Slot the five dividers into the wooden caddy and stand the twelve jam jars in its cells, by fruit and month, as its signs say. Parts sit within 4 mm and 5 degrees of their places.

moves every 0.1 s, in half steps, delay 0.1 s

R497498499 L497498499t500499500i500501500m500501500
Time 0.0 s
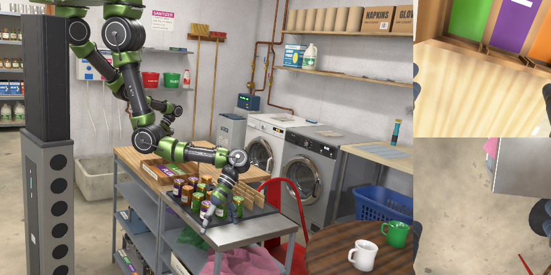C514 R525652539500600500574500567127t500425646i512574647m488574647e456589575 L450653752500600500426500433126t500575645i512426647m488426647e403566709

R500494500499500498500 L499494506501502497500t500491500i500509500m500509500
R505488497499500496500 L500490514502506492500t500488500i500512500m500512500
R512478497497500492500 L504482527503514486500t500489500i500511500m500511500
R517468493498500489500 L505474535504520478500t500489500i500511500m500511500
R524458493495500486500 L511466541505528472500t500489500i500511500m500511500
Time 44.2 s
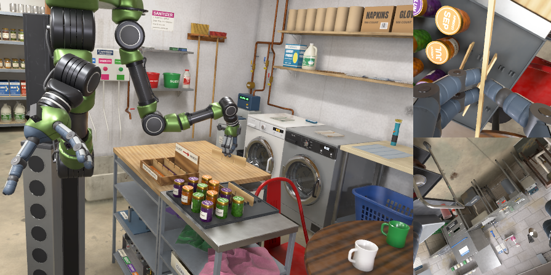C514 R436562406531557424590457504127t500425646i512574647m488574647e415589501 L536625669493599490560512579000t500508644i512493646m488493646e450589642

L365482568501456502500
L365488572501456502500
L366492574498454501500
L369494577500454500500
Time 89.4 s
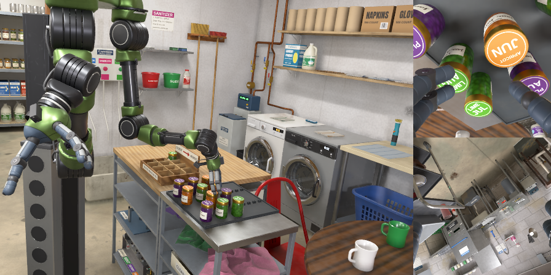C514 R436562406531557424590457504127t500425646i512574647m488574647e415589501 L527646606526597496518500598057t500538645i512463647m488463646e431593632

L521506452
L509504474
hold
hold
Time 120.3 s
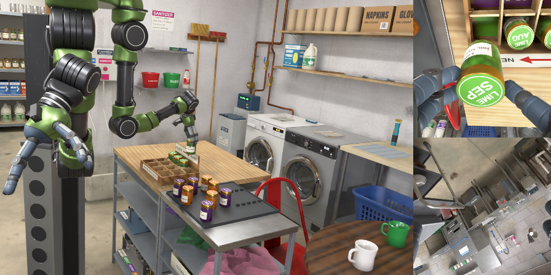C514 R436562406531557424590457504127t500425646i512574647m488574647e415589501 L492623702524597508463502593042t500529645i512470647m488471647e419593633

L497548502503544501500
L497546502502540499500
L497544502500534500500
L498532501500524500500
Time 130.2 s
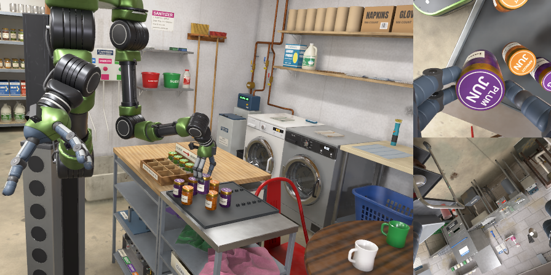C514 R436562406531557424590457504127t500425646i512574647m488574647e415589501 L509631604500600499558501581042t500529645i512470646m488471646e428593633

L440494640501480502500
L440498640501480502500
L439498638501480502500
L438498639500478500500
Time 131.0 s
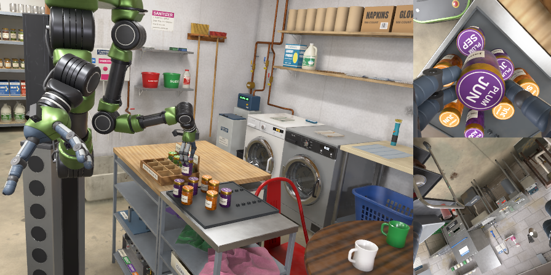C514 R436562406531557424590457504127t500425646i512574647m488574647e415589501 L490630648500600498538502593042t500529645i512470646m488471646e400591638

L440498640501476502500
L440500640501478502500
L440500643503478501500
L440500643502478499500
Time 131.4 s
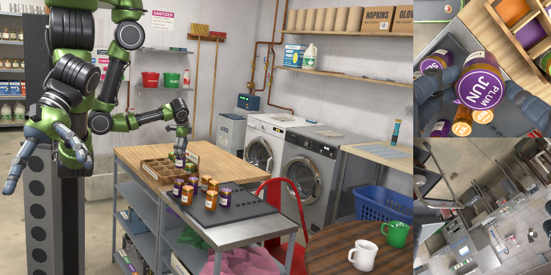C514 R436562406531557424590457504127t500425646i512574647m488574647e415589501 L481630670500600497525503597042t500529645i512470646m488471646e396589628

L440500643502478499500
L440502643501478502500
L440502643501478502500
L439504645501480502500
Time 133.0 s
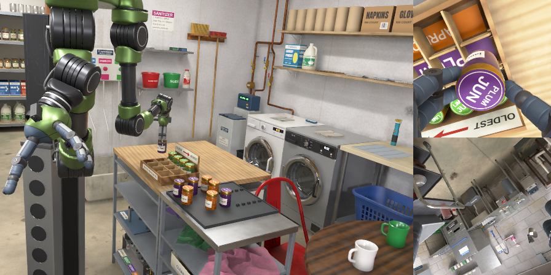C514 R436562406531557424590457504127t500425646i512574647m488574647e415589501 L451635738500600497493503600042t500529645i512470646m488471646e425593642

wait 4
L499498498
hold
hold
hold
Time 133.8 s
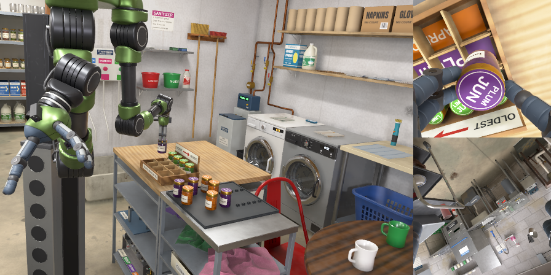C514 R436562406531557424590457504127t500425646i512574647m488574647e415589501 L451635738500600497493503600042t500529645i512470646m488471646e425593642

hold
L497528499502500499500
L497556499503500501500
L496584498
L497592499
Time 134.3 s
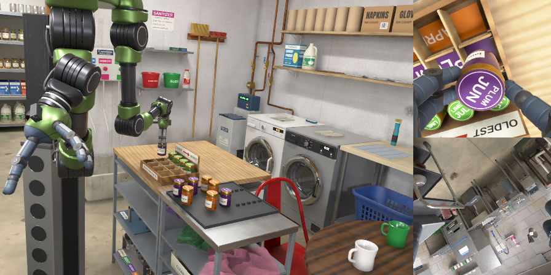C514 R436562406531557424590457504127t500425646i512574647m488574647e415589501 L451640738500600498493502600042t500529645i512470646m488471646e424593641

L497584499502500499500
L499568498
L497544499
L497526499
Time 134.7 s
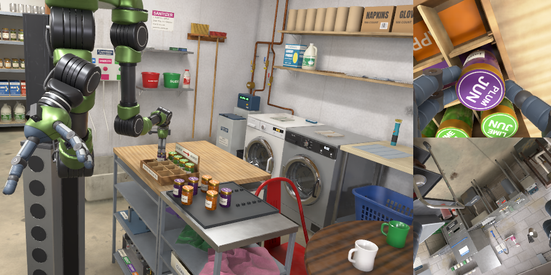C514 R436562406531557424590457504127t500425646i512574647m488574647e415589501 L451654738500600499493501600042t500529645i512470646m488471646e424593640

L498514501
L498508501t500489497i500510498m500510498
Lt500496499i500503499m500503499
Lt500501500i500499500m500499500
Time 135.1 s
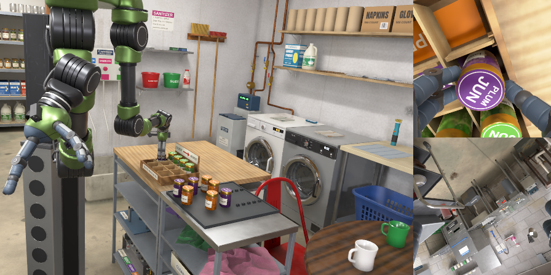C514 R436562406531557424590457504127t500425646i512574647m488574647e415589501 L451656738500600499494501600042t500530645i512470646m488470646e424593640

Lt500502500i500498500m500498500
Lt500503500i500497500m500497500
Lt500503500i500497500m500497500
hold
Lt500502500
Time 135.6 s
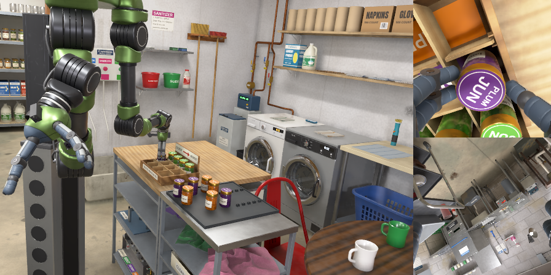C514 R436562406531557424590457504127t500425646i512574647m488574647e415589501 L451657738500600499494501600049t500533645i512467646m488467646e424593640

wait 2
L498482501
L499462498t500504500i500497500m500497500
L507434488500502500500
L516418470500504500500i500497500m500497500
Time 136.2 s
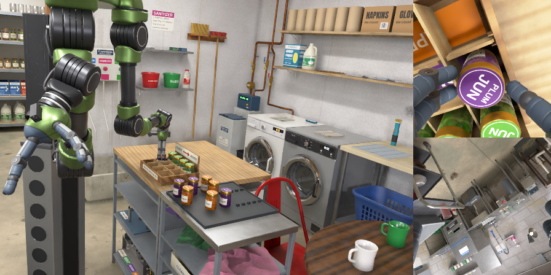C514 R436562406531557424590457504127t500425646i512574647m488574647e415589501 L451654738500600499493501600052t500535645i512466646m488466646e424593640

L534428436500508500500
L551452405500510500500
L563478380500512500500
L569490371500512500500
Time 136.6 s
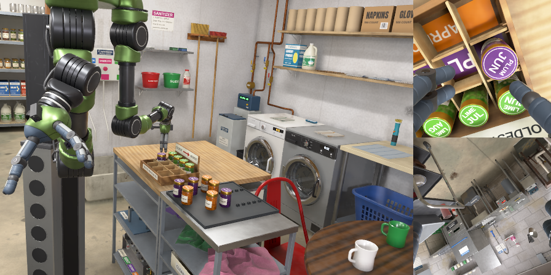C514 R436562406531557424590457504127t500425646i512574647m488574647e415589501 L456643730500600500497500600058t500538645i512463646m488464646e422593634

L571496367499514498500
L571500367499514498500
L571502367499516498500
L571502367497516499500
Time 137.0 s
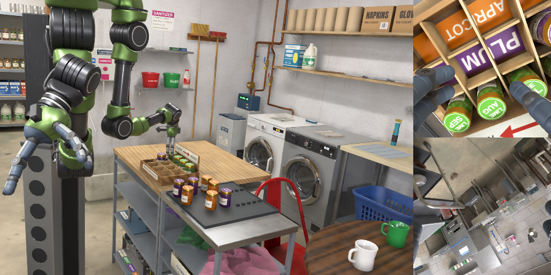C514 R436562406530557424590457504127t500425646i512574647m488574647e415589501 L468642709500600500504500600058t500538645i512463646m488463646e414592624

L571502367497516499500
L571502367499514498500
L571504367499514498500
L571504367499514498500
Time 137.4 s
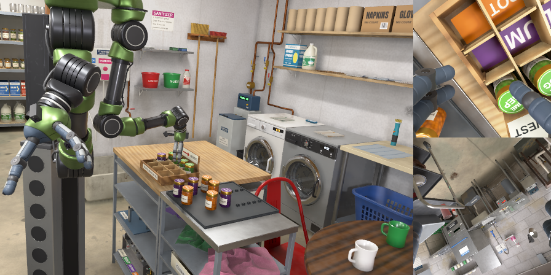C514 R436562406530557424590457504127t500425646i512574647m488574647e415589501 L479642688500600500513500599058t500538645i512463646m488463646e405591624

L572508368497514499500
L571512369497512499500
L565516383497510499500
L554518402497508499500
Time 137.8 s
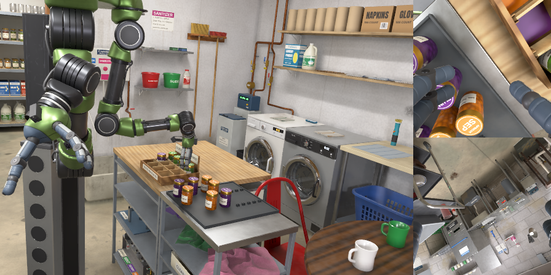C514 R436562406531557424590457504127t500425646i512574647m488574647e415589501 L491643666500600501520499598058t500538645i512463646m488463646e403591632

L538520431497506499500
L524520457
hold
L504508492
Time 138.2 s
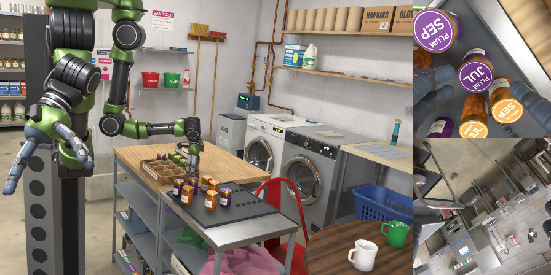C514 R436562406530557424590457504127t500425646i512574647m488574647e415589501 L498646653500600500524500597058t500538645i512463646m488463646e408592636

L499502498
hold
hold
hold
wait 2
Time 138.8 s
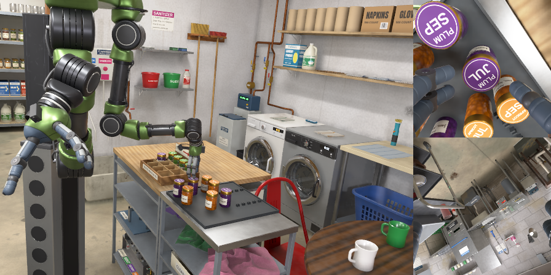C514 R436562406531557424590457504127t500425646i512574647m488574647e415589501 L499647652500600500524500597058t500538645i512463646m488463646e409592636

L498500504
hold
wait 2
L498516501
L499532503502502499500
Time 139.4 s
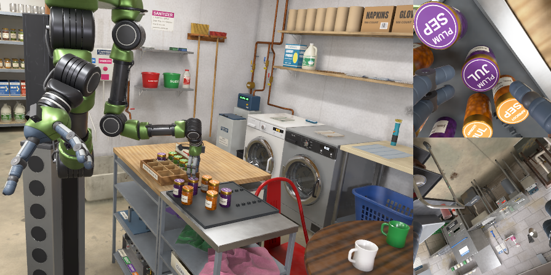C514 R436562406531557424590457504127t500425646i512574647m488574647e415589501 L499647652500600500524500597058t500538645i512463646m488463646e409592636

L499544503
L499542503t500497500i500503500m500503500
L498534501500500500500t500496500
L497524502t500497500
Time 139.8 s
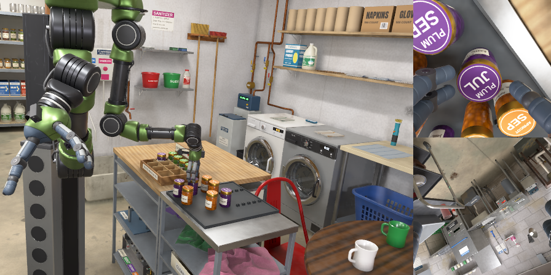C514 R436562406531557424590457504127t500425646i512574647m488574647e415589501 L499654652500600500525500597056t500537645i512464646m488464646e409592636

Lt500495500i500504500m500504500
Lt500500501i500501500m500501500
hold
L498500501t500497500i500504500m500504500
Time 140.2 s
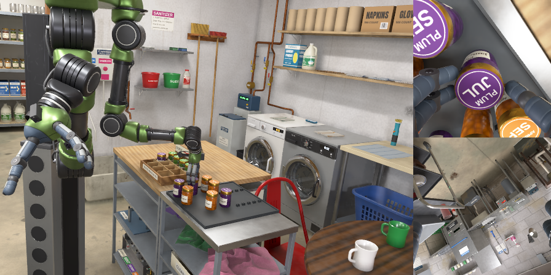C514 R436562406531557424590457504127t500425646i512574647m488574647e415589501 L499656652500600500525500597050t500534645i512467646m488467646e409592636

Lt500495500i500505500m500505500
Lt500495500
Lt500499500i500501500m500501500
Lt500494498i500504499m500504499
Lt500488497i500508498m500508498
Lt500484495i500512497m500512497
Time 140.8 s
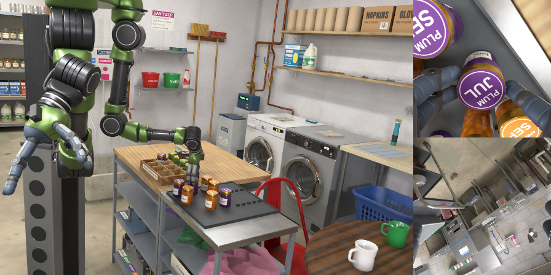C514 R436562406531557424590457504127t500425646i512574647m488574647e415589501 L499656652500600500524500597045t500531646i512470647m488470647e409592636

Lt500485496
Li500512497m500512497
Li500513497
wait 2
L498482501
L498462504
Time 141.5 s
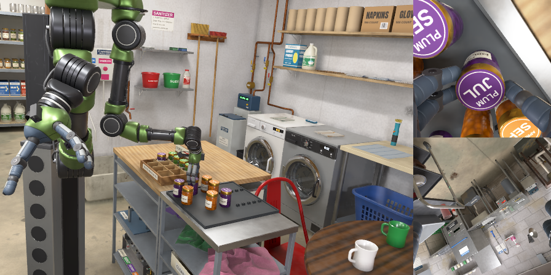C514 R436562406531557424590457504127t500425646i512574647m488574647e415589501 L499656652500600500524500597042t500529645i512470646m488470646e409592636

L493432512
L487410523500498500500
L472406551500494500500
L455412579500492500500
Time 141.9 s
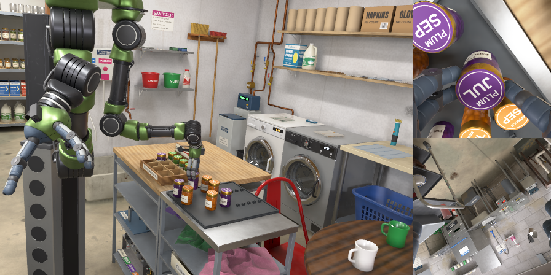C514 R436562406531557424590457504127t500425646i512574647m488574647e415589501 L499648654500600500524500597042t500529645i512470646m488470646e408592636

L441432605498490501500
L434450620498490501500
L431468627498488501500
L429480631500488500500
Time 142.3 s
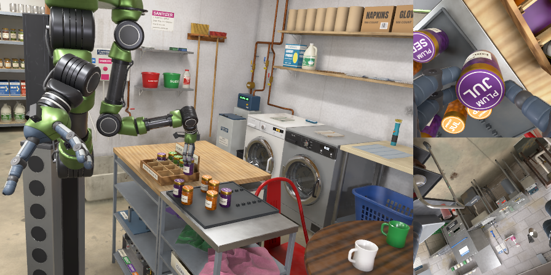C514 R436562406531557424590457504127t500425646i512574647m488574647e415589501 L491636668500600499520501598042t500529645i512470646m488470646e404591631

L426490630500488500500
L428496632500488500500
L428498632500488500500
L428500632500488500500
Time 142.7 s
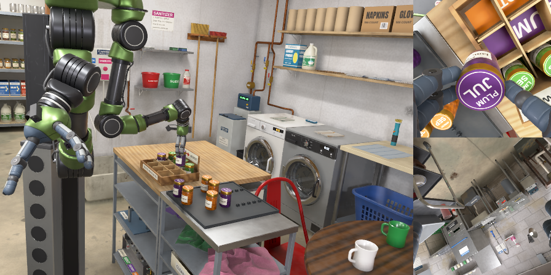C514 R436562406531557424590457504127t500425646i512574647m488574647e415589501 L480633688500600498513502599042t500529645i512470646m488470646e406591625

L426502633500490500500
L429504631501490502500
L436504619501492502500
L445506600501494502500
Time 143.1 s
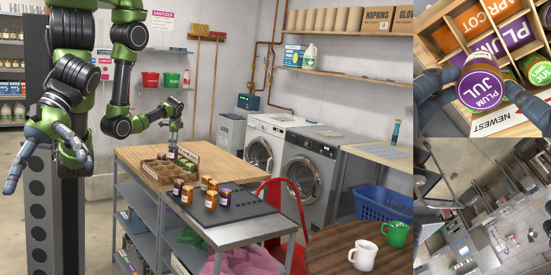C514 R436562406531557424590457504127t500425646i512574647m488574647e415589501 L468634708500600497507503600042t500529645i512470646m488470646e415593626

L460508573502496499500
L472508548
hold
L492502510
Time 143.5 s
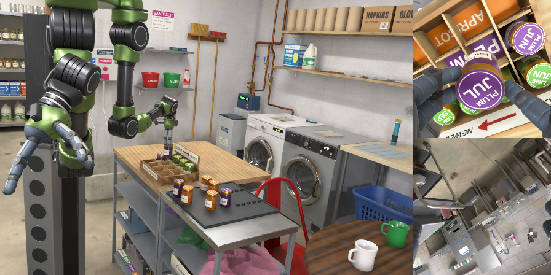C514 R436562406531557424590457504127t500425646i512574647m488574647e415589501 L461635722500600497504503600042t500529645i512470646m488470646e420593631

hold
hold
L498498501
hold
L498512501501498502500
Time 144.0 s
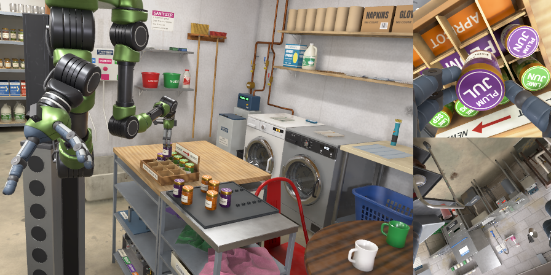C514 R436562406531557424590457504127t500425646i512574647m488574647e415589501 L460636723500600498504502600042t500529645i512470646m488470646e420593631

L497538499
L497568499
L497588499503500501500
L497588499
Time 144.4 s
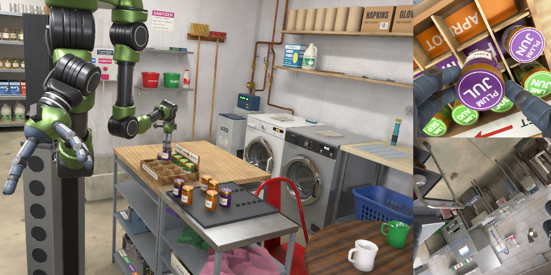C514 R436562406531557424590457504127t500425646i512574647m488574647e415589501 L460642723500600498503502600042t500529645i512470646m488470646e420593631

L498576501
L498554501
L498536501
L498520501
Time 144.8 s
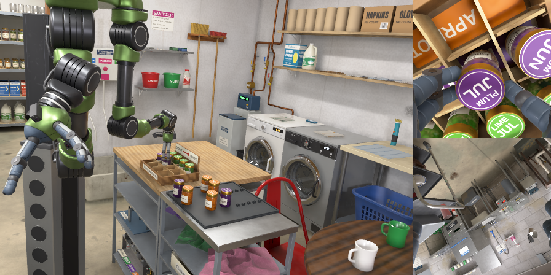C514 R436562406531557424590457504127t500425646i512574647m488574647e415589501 L460654723499600499503501600042t500529645i512470646m488470646e420593630

L498510501
L497504499t500493499i500507499m500506499
Lt500501500i500501500m500501500
L497500499t500501500i500498500m500498500
Lt500502500i500497500m500497500
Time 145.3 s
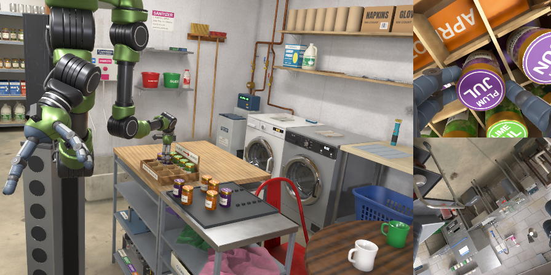C514 R436562406531557424590457504127t500425646i512574647m488574647e415589501 L460656723500600499503501600044t500531645i512470646m488470646e420593630

Lt500502500i500497500m500497500
hold
L498500501
Lt500501500i500499500m500499500
Lt500502500
Li500499500
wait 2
L498482501m500499500
L502462499t500503500i500497500m500496500
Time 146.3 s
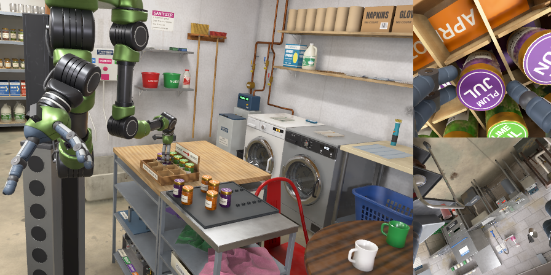C514 R436562406531557424590457504127t500425646i512574647m488574647e415589501 L460656723499600499503501600051t500535645i512466646m488467646e420593630

L511438485
L527428465500502500500
L550434435500504500500m500499500
L568452408500508500500
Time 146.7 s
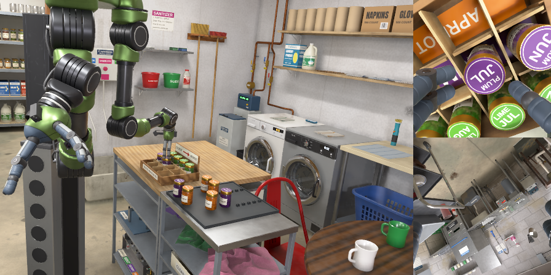C514 R436562406531557424590457504127t500425646i512574647m488574647e415589501 L462648721500600500504500600057t500537645i512464646m488463646e419593629

L583472390500508500500
L587488383499508498500
L590496380497508499500
L590500380497510499500
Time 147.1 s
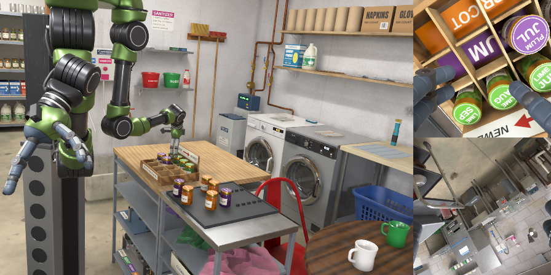C514 R436562406530557424590457504127t500425646i512574647m488574647e415589501 L474642706499600500508500600057t500538645i512464646m488463646e414592626

L590500380497510499500
L592500379499510498500
L593500381499510498500
L592502379499512498500
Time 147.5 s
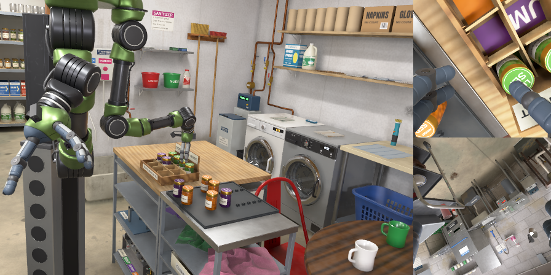C514 R436562406530557424590457504127t500425646i512574647m488574647e415589501 L489642687499600500513500599057t500538645i512464646m488463646e411592629

L593502381497512499500
L592502379497512499500
L593502381497510499500
L592502379499510498500
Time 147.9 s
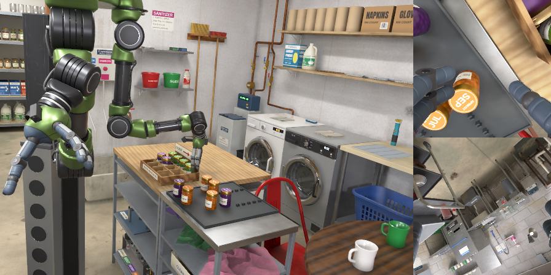C514 R436562406530557424590457504127t500425646i512574647m488574647e415589501 L504642667499600500519500598057t500538645i512464646m488463646e416593635

L592502379499510498500
L592504379499510498500
L590506380497508499500
L590510383497508499500
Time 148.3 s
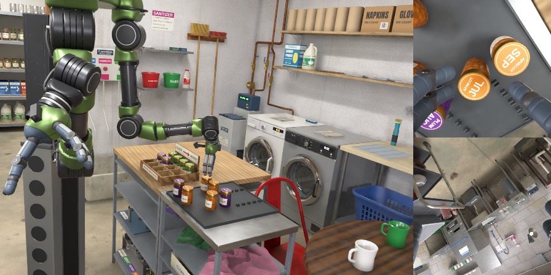C514 R436562406531557424590457504127t500425646i512574647m488574647e415589501 L519643648500600501525499597057t500538645i512464646m488463646e429593635

L579512395
L567516413500506500500
L546516440
L527516462
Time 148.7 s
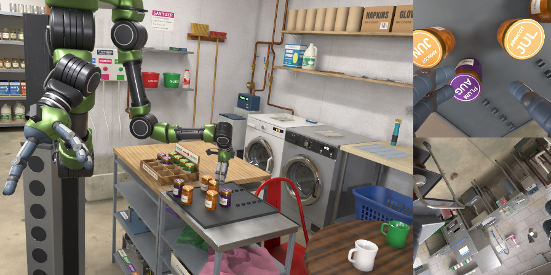C514 R436562406530557424590457504127t500425646i512574647m488574647e415589501 L533645631500600500528500596057t500538645i512464646m488463646e443591631

L512510482
L504506495
hold
hold
